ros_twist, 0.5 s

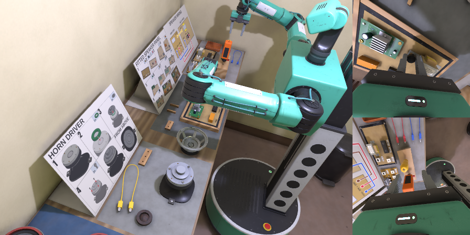R 404 -521 256, -1 0 -100, -100 -2 1, 58. L 479 -53 53, 1 0 -100, 32 -95 0, 23. Base. Camera 371 1124 950, 14 -73 -67, -95 -29 12

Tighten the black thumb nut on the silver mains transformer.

right_twist: {linear: {x: 0.000, y: 0.000, z: 0.000}, angular: {x: 0.00, y: 0.00, z: 0.00}}
right_gripper: {position: 0.058}
left_twist: {linear: {x: 0.000, y: -0.001, z: -0.002}, angular: {x: 0.02, y: 0.00, z: -2.13}}
left_gripper: {position: 0.013}
cmd_vel: {linear: {x: 0.000, y: 0.000}, angular: {z: 0.000}}
